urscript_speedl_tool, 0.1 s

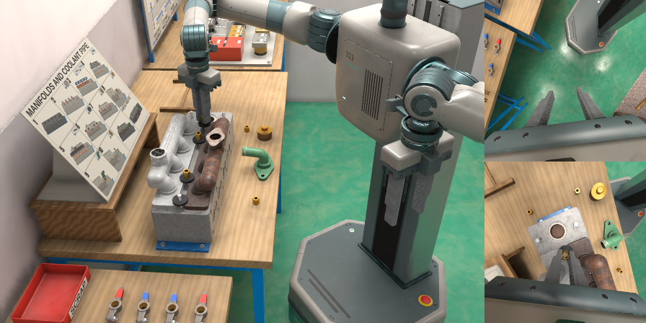R -155 817 1319, 0 100 0, 80 0 -61, 17. L 285 681 727, 0 100 0, 88 0 47, 58. Base. Camera 970, -3 60 80, 100 4 0

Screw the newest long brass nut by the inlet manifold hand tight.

speedl(in_tool([-0.002, -0.004, 0.001, 0.00, 0.00, 2.18]), a=5) # right
rq_move(255) # right
speedl(in_tool([0.000, 0.000, 0.000, 0.00, 0.00, 0.00]), a=5) # left
rq_move(140) # left
set_base([0.000, 0.000, 0.00])
